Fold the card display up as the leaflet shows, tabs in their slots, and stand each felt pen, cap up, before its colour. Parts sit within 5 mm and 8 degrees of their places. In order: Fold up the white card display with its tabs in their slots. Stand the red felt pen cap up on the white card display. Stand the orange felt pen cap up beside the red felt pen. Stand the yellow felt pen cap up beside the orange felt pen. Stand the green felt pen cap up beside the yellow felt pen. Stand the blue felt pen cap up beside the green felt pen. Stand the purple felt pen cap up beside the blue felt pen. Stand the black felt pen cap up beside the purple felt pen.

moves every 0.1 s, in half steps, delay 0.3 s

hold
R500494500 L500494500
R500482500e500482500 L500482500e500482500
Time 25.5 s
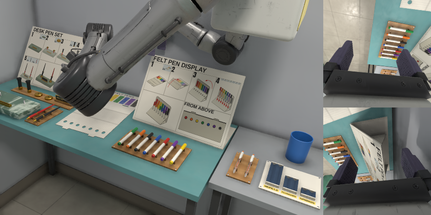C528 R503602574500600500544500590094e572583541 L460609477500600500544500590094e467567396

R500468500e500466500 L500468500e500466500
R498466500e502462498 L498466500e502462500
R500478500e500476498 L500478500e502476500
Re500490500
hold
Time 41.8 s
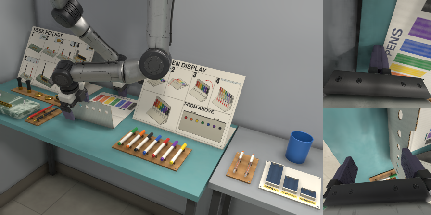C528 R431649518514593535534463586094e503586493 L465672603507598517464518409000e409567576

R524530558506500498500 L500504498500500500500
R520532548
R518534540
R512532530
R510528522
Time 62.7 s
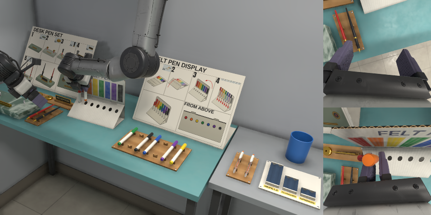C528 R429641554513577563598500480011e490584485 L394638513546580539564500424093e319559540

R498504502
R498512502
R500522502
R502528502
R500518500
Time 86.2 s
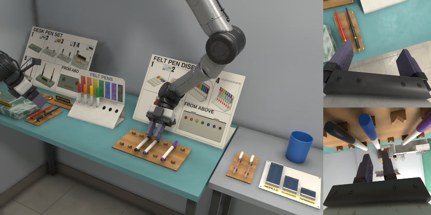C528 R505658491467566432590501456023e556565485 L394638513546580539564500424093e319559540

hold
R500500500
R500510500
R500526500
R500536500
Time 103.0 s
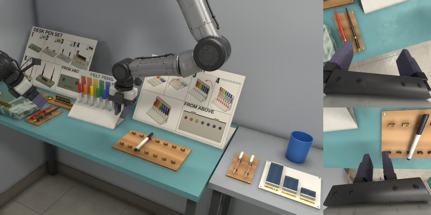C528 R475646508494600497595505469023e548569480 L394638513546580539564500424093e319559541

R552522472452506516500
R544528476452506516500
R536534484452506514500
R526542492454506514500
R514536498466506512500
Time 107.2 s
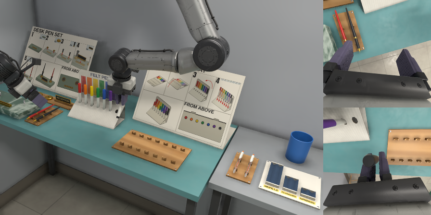C528 R472638520501598520596504472012e546571483 L394638513546580539564500424093e319559540

R482518560542494486500e464520522
R486528550536494488500e468518518
R492520526522496492500
hold
hold
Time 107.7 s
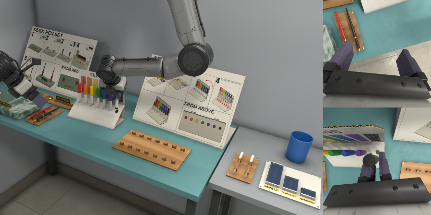C528 R466640538512581558598501478012e535577486 L394638513546580539564500424093e319559540

hold
hold
R502506500
R502512498
R502518500
R500524500
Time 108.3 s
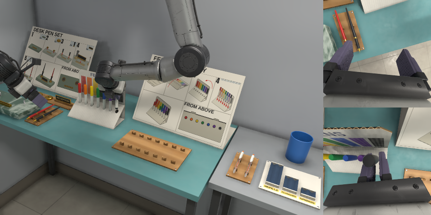C528 R465641540513577563598500480012e532579487 L394638513546580539564500424093e319559541

R500534500
R500540500
R500542500
R500538500e488506512
R500528500
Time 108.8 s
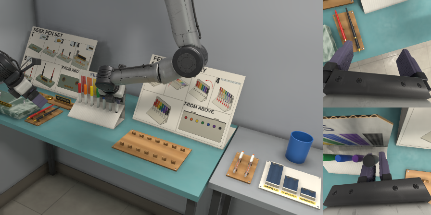C528 R465647540513577563598500480012e531579488 L394638513546580539564500424093e319559541

R500518500
R500508498
hold
hold
R500500500500500500511
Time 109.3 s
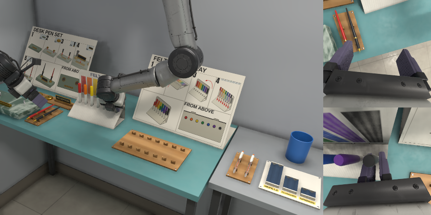C528 R465656540513577563598500480012e527581490 L394638513546580539564500424093e319559541

hold
hold
hold
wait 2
R500496496
R498474476
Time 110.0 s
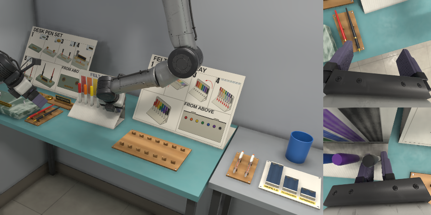C528 R465656540513577563598500480023e527581489 L394638513546580539564500424093e319559541

R496450452
R498434438
R500426438e528478460
R504432448e528480466
R506444460e522482472
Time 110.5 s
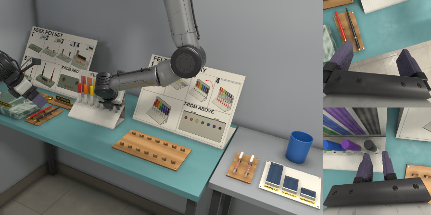C528 R464649533513577563598500480023e529579485 L394638513546580539564500423093e319559541

R504468476
hold
hold
hold
R500498500
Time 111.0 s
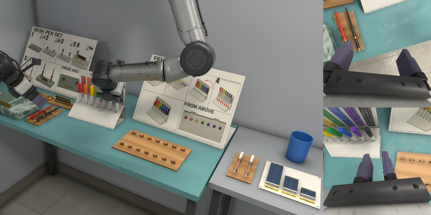C528 R465635522513577563598500480023e535574477 L394638513546580539564500424093e319559541

hold
R500500500
hold
hold
hold
hold
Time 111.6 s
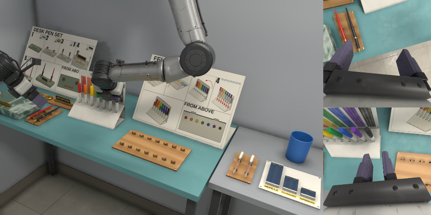C528 R465635522513577563598500480023e535574477 L394638513546580539564500424093e319559541

hold
hold
hold
hold
hold
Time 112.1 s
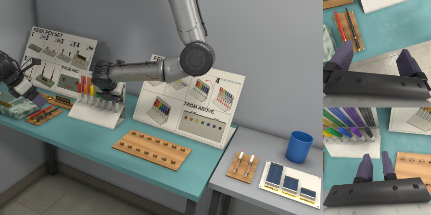C528 R465635522513577563598500480023e535574477 L394638513546580539564500424093e319559541

done
